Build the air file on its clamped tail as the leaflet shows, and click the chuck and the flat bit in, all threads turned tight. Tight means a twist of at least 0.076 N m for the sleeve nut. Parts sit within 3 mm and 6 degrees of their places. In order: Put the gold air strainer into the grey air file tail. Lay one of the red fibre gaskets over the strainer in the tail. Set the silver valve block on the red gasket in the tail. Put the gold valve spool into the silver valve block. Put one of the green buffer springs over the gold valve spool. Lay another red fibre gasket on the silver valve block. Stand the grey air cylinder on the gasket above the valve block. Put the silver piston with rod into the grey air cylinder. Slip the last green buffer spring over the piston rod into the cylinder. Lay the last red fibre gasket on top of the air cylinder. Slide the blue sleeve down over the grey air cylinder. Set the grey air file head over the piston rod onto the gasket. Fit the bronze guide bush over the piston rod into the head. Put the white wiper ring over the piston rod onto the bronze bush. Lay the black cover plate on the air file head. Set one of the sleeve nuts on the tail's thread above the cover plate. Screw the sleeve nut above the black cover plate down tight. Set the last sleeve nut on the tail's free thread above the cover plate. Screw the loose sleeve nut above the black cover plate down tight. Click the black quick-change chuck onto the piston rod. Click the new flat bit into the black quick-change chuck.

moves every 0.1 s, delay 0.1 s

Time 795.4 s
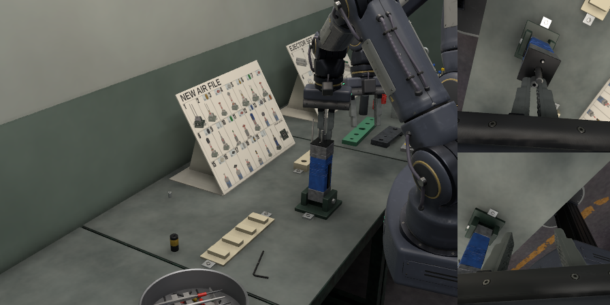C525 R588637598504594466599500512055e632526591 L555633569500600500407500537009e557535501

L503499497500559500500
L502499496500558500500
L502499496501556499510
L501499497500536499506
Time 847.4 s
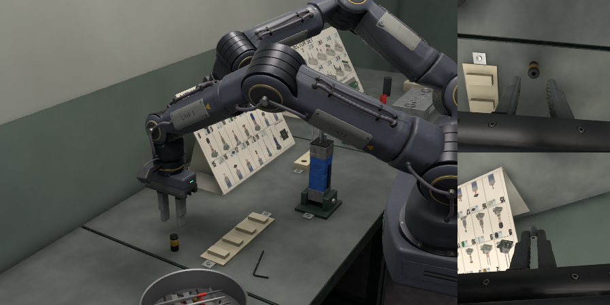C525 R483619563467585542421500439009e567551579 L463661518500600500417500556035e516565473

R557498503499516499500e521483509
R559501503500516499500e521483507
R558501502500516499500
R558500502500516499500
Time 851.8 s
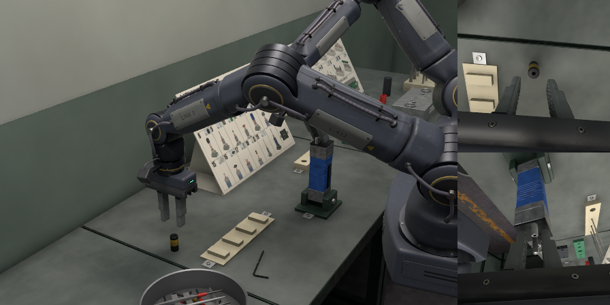C525 R552631563539585535434500575017e582539583 L463661518500600500417500556035e516565473

R499501499495500506500
R498501498490500511500e518494516
R498501497487500513500
R497501497487501513500
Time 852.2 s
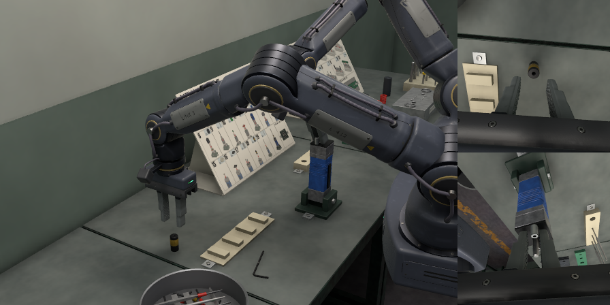C525 R551631562530592526434500575015e587537586 L463661518500600500417500556035e516565473

R497501497488501513500
R497500496488500514500
R497500497487500514500
R498500497488497512500
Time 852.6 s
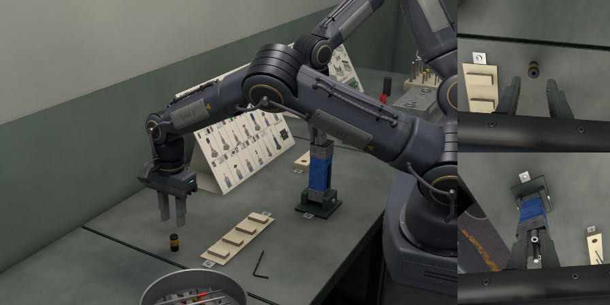C525 R550632561509599509434500575015e599533591 L463661518500600500417500556035e516565473

R500500497492484507500
R501500498497470503500
R502500499500464500500
R503499499500463500500
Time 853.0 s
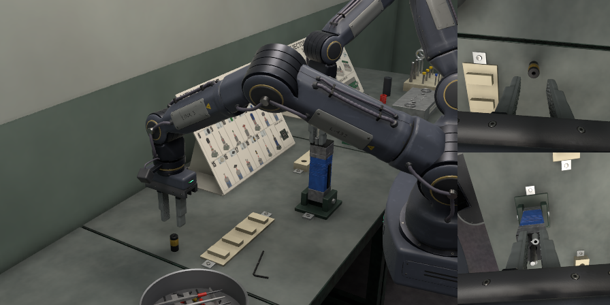C525 R549632560500600500415500552015e606532595 L463661518500600500417500556035e516565473

R503499499500463500500
R504500499500462500500
R504500499500462500500
R503499500500465500485e498508511
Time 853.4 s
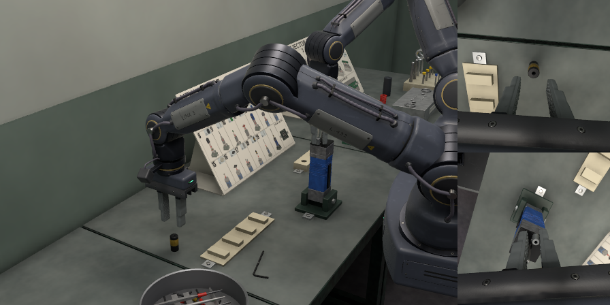C525 R550632560500600500400500499015e606534598 L463661518500600500417500556035e516565473

R502499500500477500500
R501500500500493500500
R500500500500521500500
R498500499500546500500
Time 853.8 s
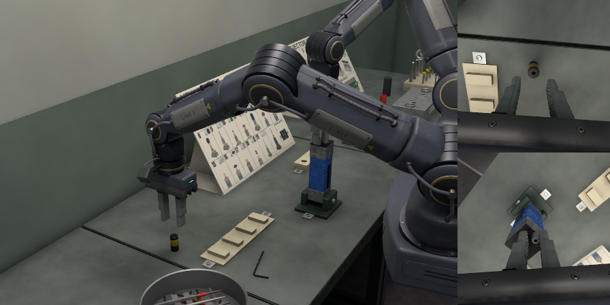C525 R551632560500600500403500476009e606536601 L463661518500600500417500556035e516565473

R498499500500557500500
R497499501500558500500
R498499501500559500500
R498500501500559500500
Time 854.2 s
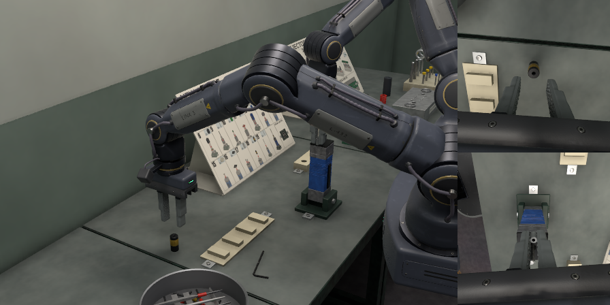C525 R549632560500600499418500557008e606532596 L463661518500600500417500556035e516565473

R499500503500558500500
R499499503500554500510e500497493
R500499502500537500506
R501499500500512500500
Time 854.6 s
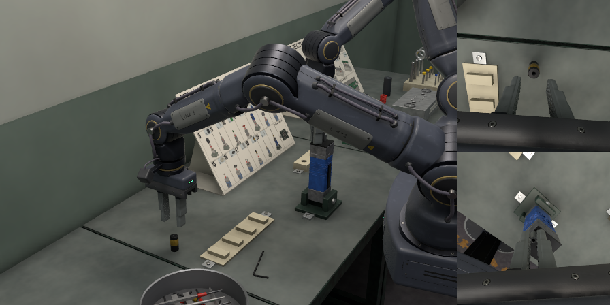C525 R548632561500600500486500599008e607529591 L463661518500600500417500556035e516565473

R502500499500479500500
R502500497500454500500
R503500497500443500500
R503499497500440500500
